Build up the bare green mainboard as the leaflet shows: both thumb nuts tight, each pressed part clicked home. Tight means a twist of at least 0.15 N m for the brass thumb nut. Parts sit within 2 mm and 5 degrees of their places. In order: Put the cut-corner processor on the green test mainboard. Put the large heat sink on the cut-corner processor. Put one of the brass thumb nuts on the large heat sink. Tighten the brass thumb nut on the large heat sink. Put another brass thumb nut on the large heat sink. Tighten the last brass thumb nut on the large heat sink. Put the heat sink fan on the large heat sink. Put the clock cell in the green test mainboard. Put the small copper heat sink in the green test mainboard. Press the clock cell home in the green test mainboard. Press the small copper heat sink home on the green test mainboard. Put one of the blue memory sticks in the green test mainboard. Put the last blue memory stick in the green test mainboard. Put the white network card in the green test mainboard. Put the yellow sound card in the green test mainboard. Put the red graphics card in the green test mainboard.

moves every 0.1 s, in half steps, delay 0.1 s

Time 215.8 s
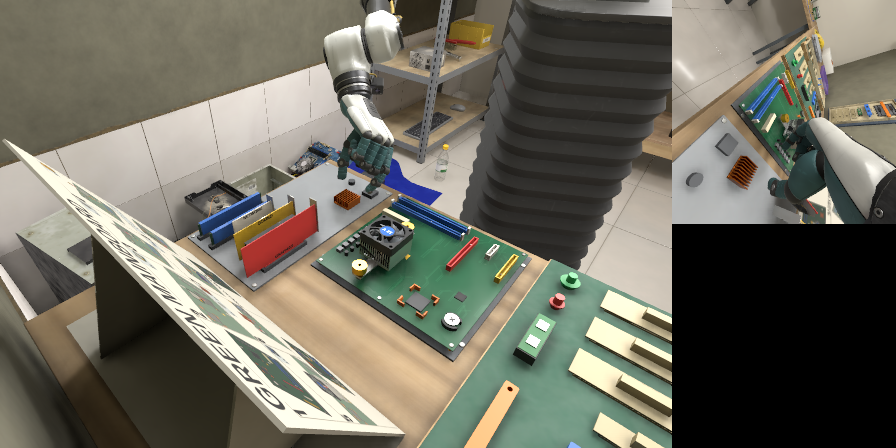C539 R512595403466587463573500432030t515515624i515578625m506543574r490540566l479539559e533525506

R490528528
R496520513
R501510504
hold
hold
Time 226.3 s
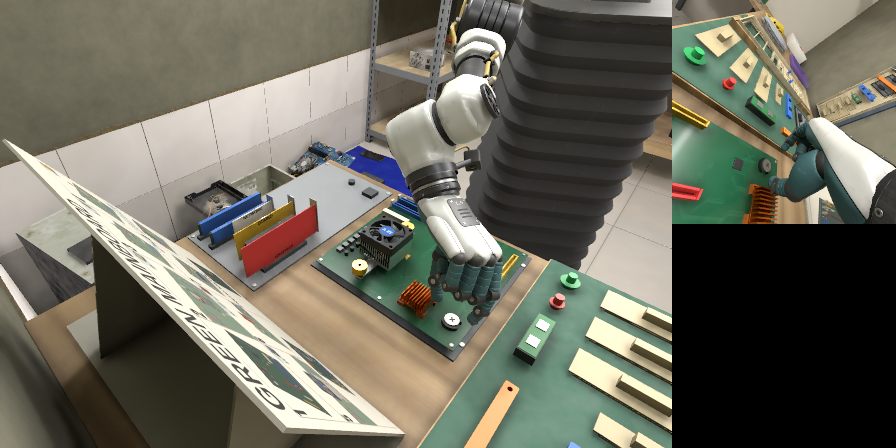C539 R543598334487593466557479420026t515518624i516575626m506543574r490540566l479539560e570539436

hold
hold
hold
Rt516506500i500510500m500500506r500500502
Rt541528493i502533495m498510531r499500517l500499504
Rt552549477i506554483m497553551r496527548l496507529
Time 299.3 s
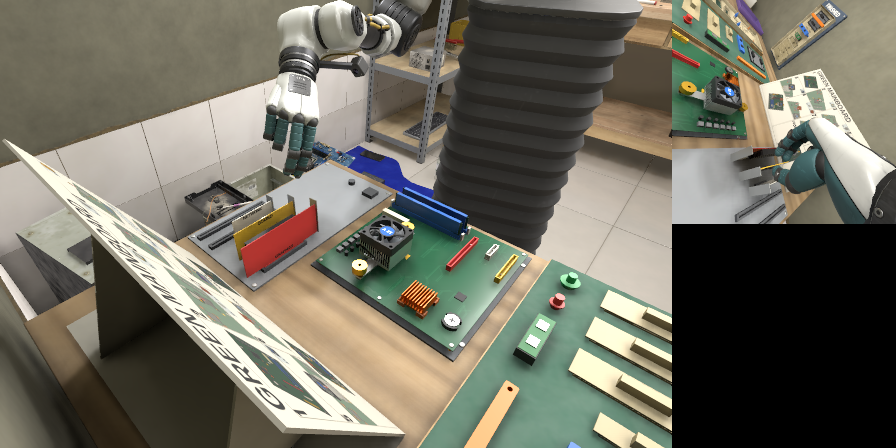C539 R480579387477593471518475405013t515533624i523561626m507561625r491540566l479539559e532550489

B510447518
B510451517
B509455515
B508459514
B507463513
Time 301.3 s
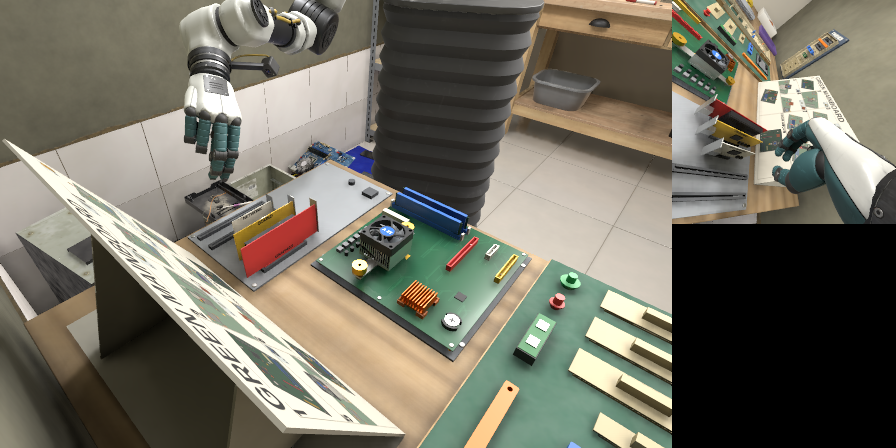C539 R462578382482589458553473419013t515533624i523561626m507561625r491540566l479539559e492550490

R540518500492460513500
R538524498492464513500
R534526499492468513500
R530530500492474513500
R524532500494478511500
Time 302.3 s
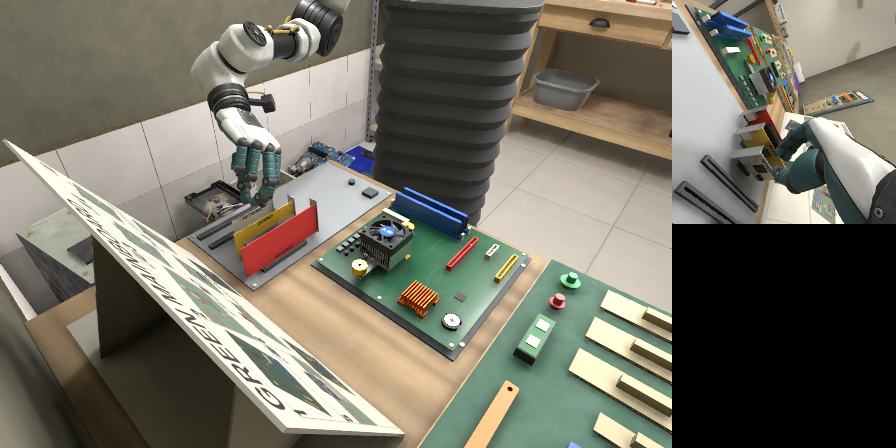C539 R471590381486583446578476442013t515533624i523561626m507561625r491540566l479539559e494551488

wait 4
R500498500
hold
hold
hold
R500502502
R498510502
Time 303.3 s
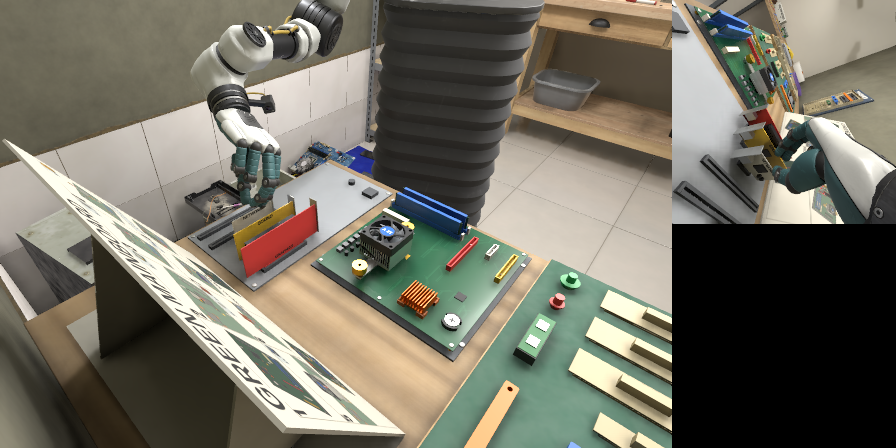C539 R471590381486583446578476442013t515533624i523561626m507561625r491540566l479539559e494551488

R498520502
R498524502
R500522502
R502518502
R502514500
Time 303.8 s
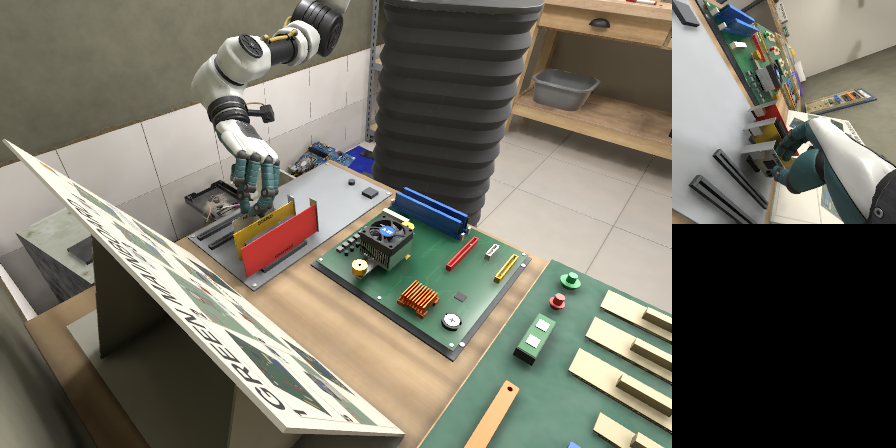C539 R470596381486583446578476442013t515533624i523561626m507561625r491540566l479539559e494551488

R502510500
hold
hold
hold
R504496499t500504500i500494500m500495500
R506496499
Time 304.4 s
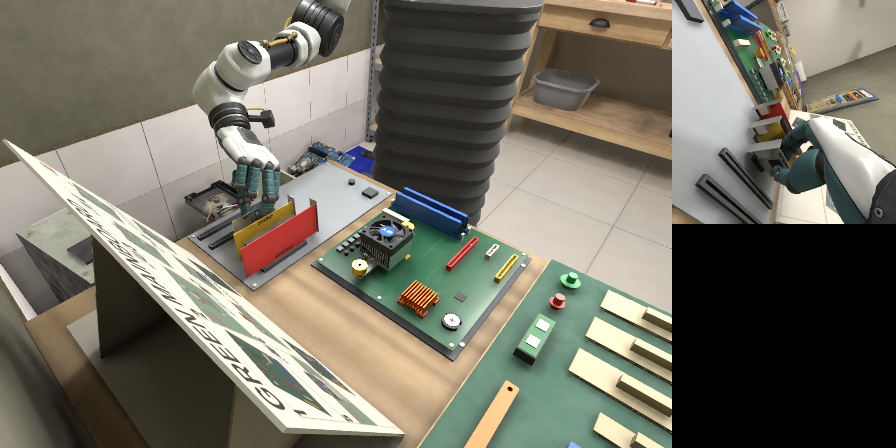C539 R470597381486583446578476442009t515534624i524558626m507558625r491540566l479539559e495551487

Rt500504500i500494499m500495500
Rt500504500i500494499m500495500
Rt500504500i500495500m500495500
Rt499500500i500501500m499500500
R502498502t502522490i497490495m499491494r500500498l500500499
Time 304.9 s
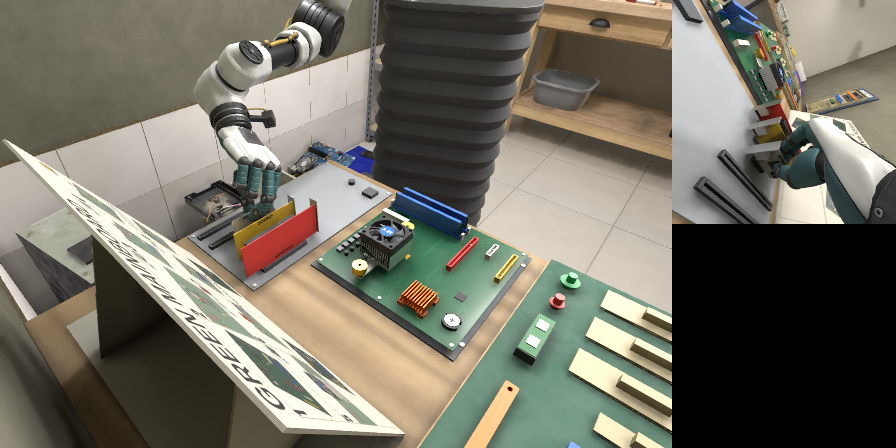C539 R470597381486583446578476442002t515537625i524554626m506554625r491540566l479539559e495551487

Rt506542474i495480488m498481487r500500497l500500497
Rt510551459i493472482m498474481
R504486499t510549462r500500497
R504470499i494471482m498473481r500500497l501501498
R502446500500500502500l501501498
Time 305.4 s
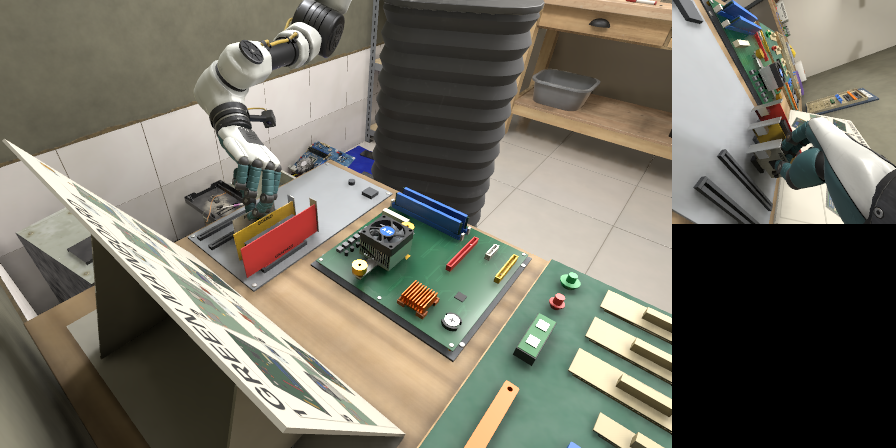C539 R470596380486583446578476442000t515542623i523553625m506553624r491540562l479539556e495551487

R500424502502502502500r499500497l501501498
R499412504502504502500i493471482r499500497l500500498
R497412505505506503500
R497424505505508503500r500501497l500500498
R496438503505508503500
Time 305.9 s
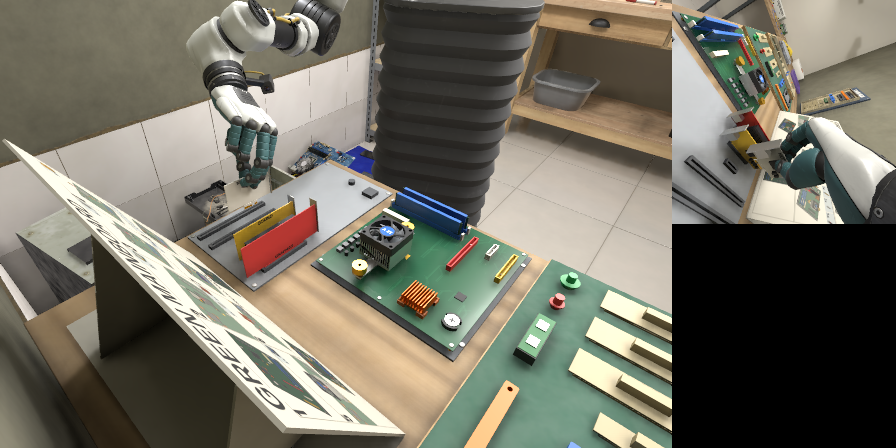C539 R469576381482584450576479438000t515541623i524553625m506553624r490540558l479540553e492550489

R498458502502506502500
R500476500502504502500t509548463r500501499l500501499
hold
hold
R502498502r499501499l500501499
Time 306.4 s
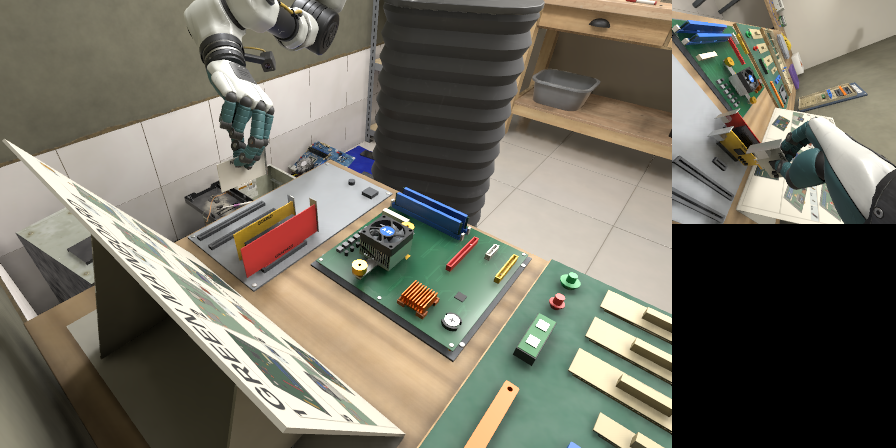C539 R469573381480585451575481436000t515541623i524553625m506553624r490542556l478541551e492550489

hold
B499504501
B498511502
B496520503
B494529504
B492538505
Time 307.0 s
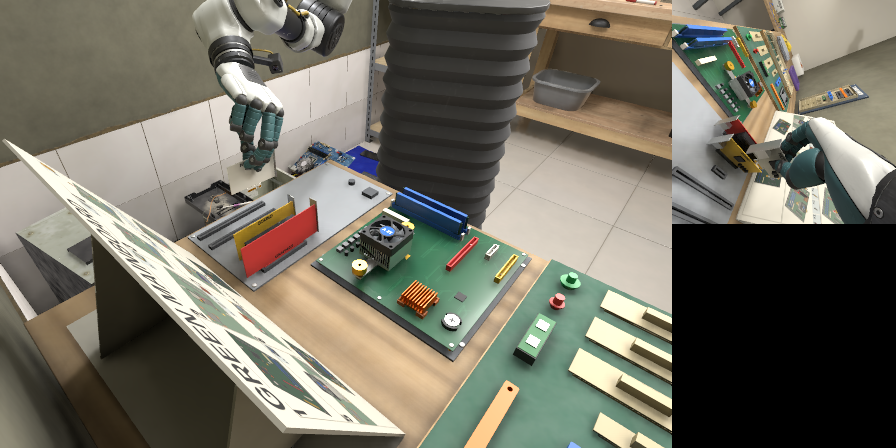C539 R479573379481585451575481437000t515541623i524553625m506553624r490542556l478542551e500550487

B491544506
B490550507
B489554508
B488558509
B487561509
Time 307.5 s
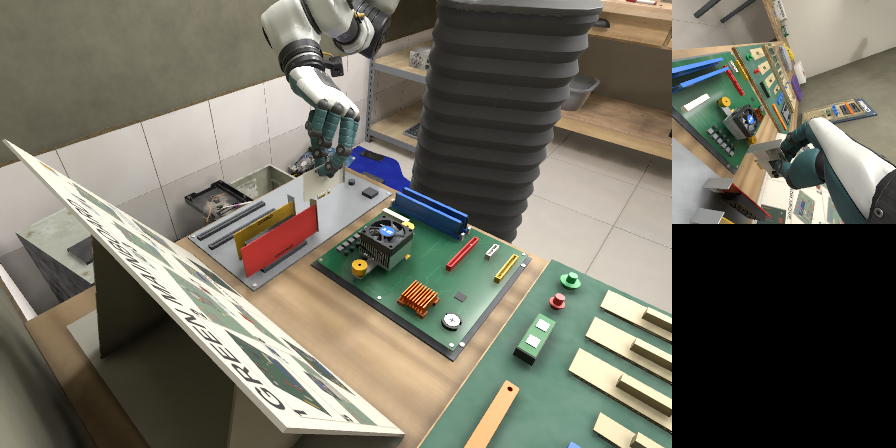C539 R510573374482585451577481439000t515541623i524553625m506553624r490542556l478542551e526550483

B487562509
B487562509
B487560508
B488558508
B489554508
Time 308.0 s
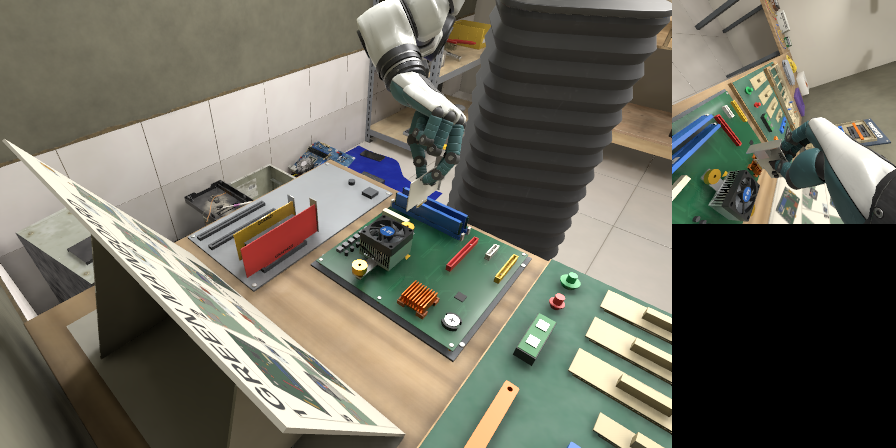C539 R543573370483585450579481441000t515541623i524553625m506553624r490542556l478542551e559550479

B490549507
B491543506
B492536505
B494528504
Rt509547464i492470481r500501500 B496520503
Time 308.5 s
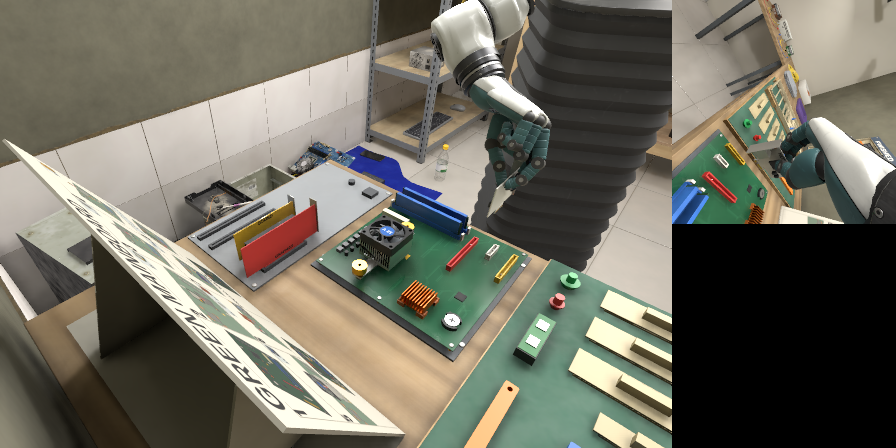C539 R568573367484585450580481443000t515541623i524553625m506553624r490542556l478542551e580550476

B498511502
hold
hold
hold
hold
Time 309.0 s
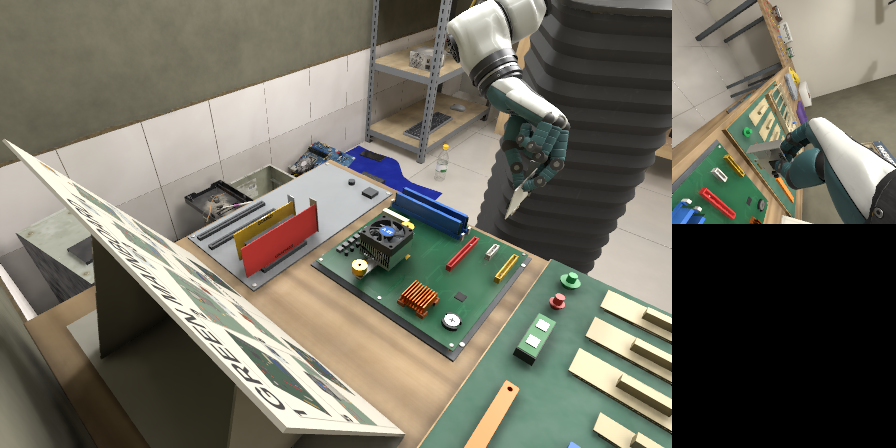C539 R569573367485585450580481443000t515541623i524553625m506553624r490543556l478542551e583550476

hold
hold
hold
hold
hold
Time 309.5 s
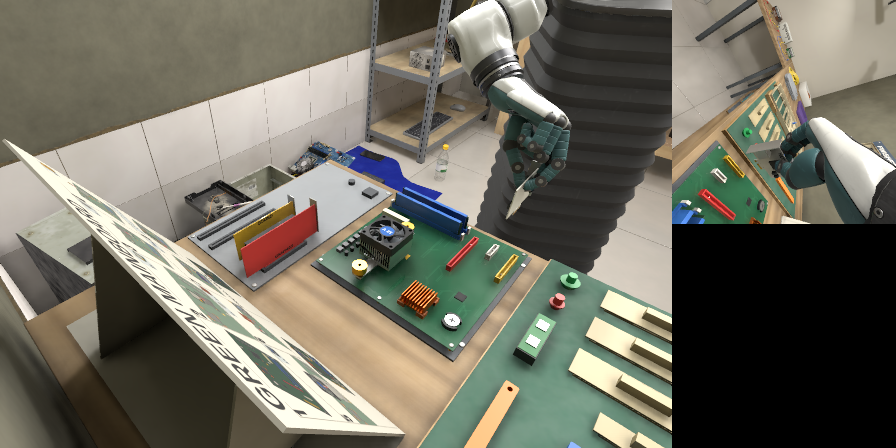C539 R570573367485585450580481443000t515541623i524553625m506553624r490543556l478542551e584550476

R498510502
R496526503500502502500
R492546503
R492558503500504502500
R492560503
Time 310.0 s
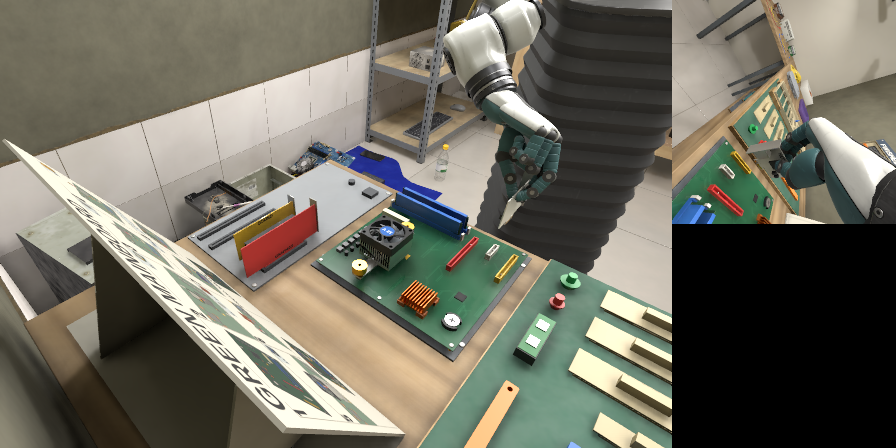C539 R568583367483585450579482442000t515541623i524553625m506553624r490543556l478542551e585551476

R496552503500502502500
R498536502
R502526502
R502512502
hold
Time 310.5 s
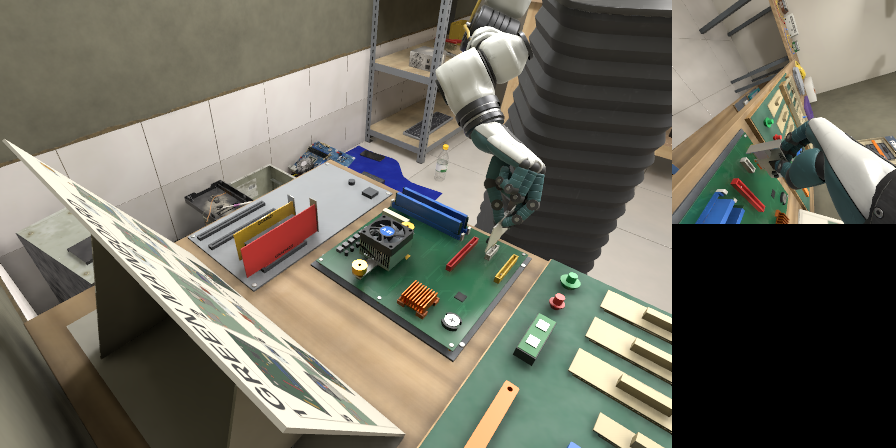C539 R567590367482585450579482441000t515541623i524553625m506553624r490543556l478542551e587551476

hold
hold
hold
Rt509547465i492469480
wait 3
R500502502500500498500
R499506504499498494500
R499508504
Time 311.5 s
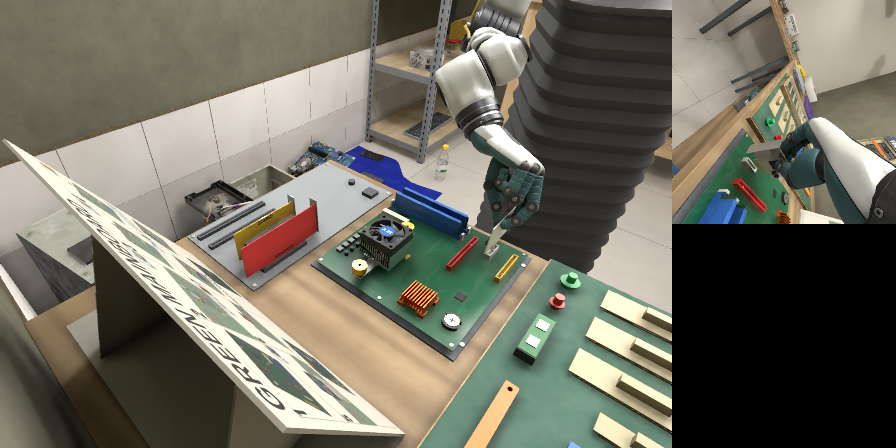C539 R567591368484585450579481442000t515541623i523553625m506553624r490543556l478542551e586551477

R500506502
R504504499
R504502499
R504502501
R502502502
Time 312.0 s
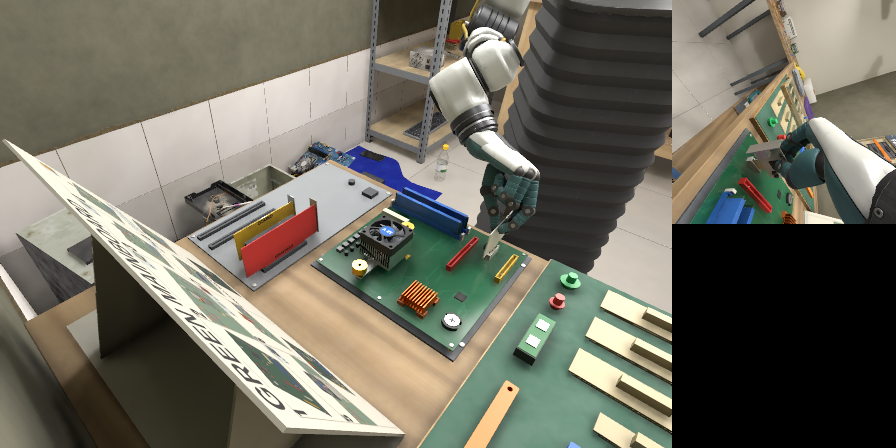C539 R567593368485585450579480442000t515541623i523553625m506553624r490543556l478542551e586551476

hold
hold
hold
R500506500
R500512500
R498518502
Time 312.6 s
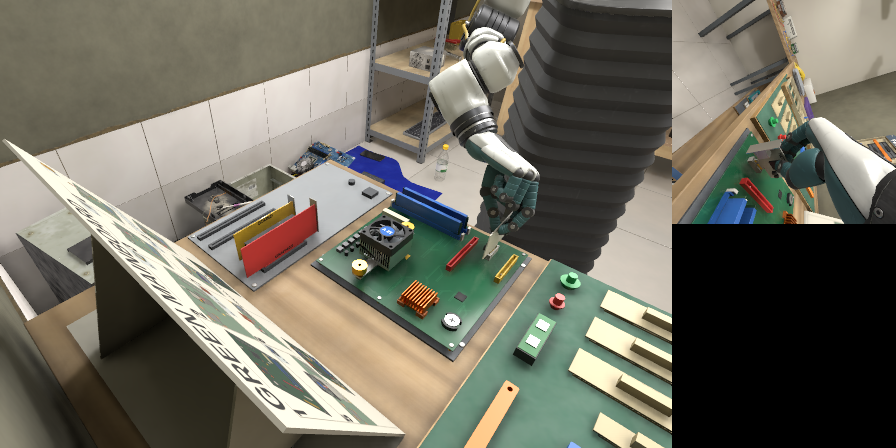C539 R567594368485585449579480442000t515541623i523553625m506553624r490543556l478542551e586551476

R498522502
R496528503500502502500
R496534501
R494538501t510548461i493472483
R494540503
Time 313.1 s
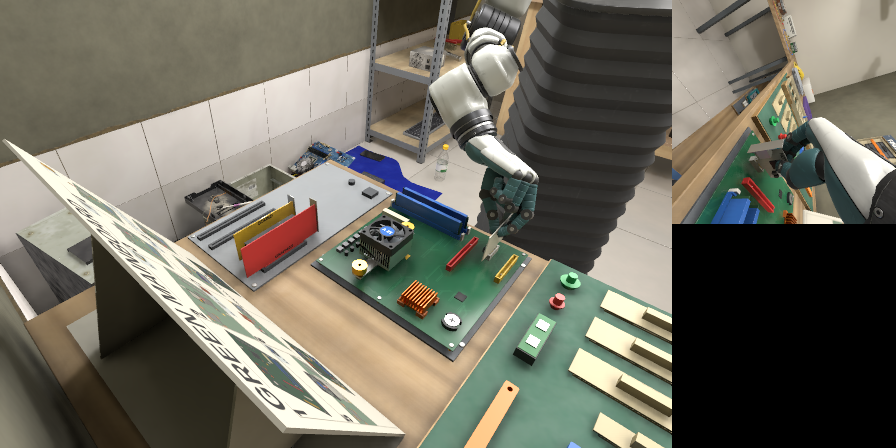C539 R567595368484584448579479442000t514542622i523553625m506554625r490543556l478542551e586551476

R495540505
hold
hold
R498524502
R500512502
R502502502
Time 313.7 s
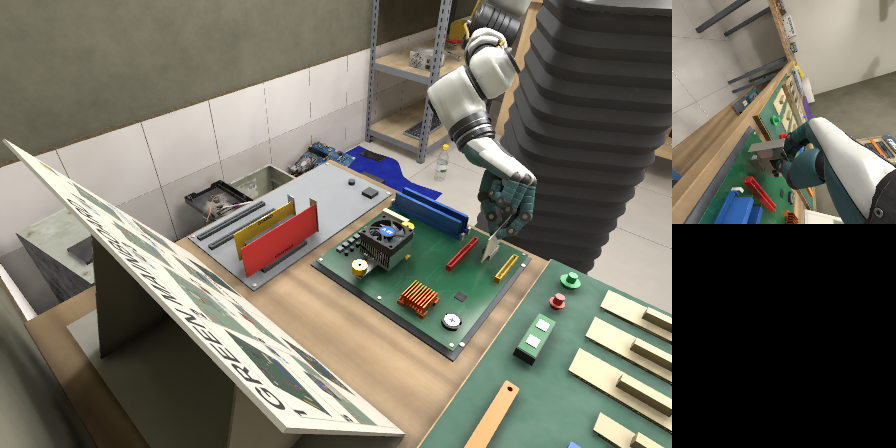C539 R567595368484584448579479442000t514543622i523553625m506554625r490543556l478542551e586551476

R504492501504500499500
R504492501
R504492501502500500500
hold
hold
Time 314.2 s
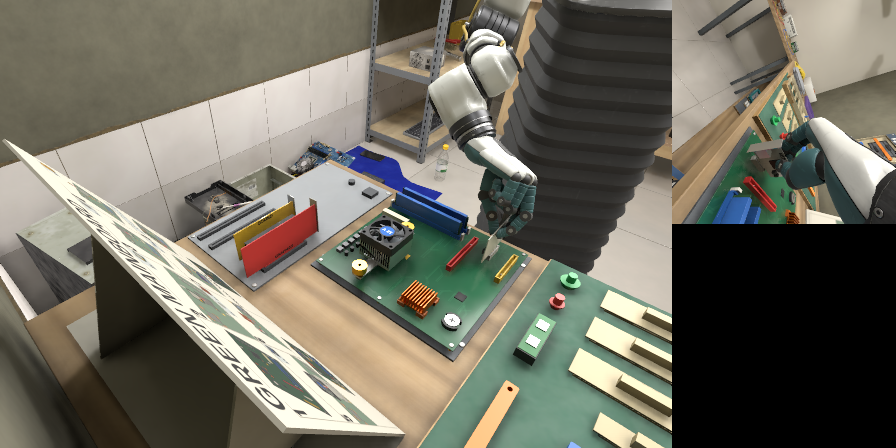C539 R567595368484585450579480442000t515542622i524553625m506554625r490543556l478542551e586551477

Rt507540474i495478488m498479487
Rt502515494i498492497m500492496
Rt500499500i500501500m500501500
Rt500497500i501503500m500503500
Rt500496500i500505500m500505500
Rt500495501i500506500m499506500r500500503l500498504
Rt500494501r500499504l500499503
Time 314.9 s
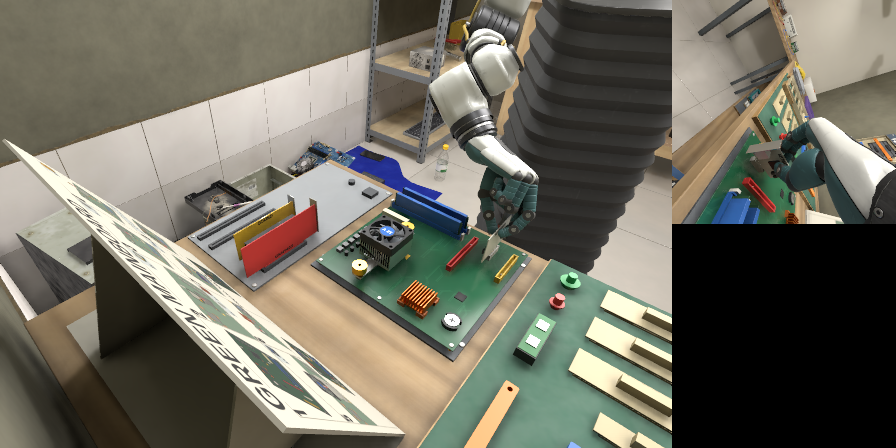C539 R567594368484585450579480442005t515537623i524557625m507558625r490543556l478542551e586551477

Rt500496501m500502500r500498507l501498506
Rr500499504l501500503
Rr500501503l500500503
R502494502r500500502l500500502
R502484502r500500502
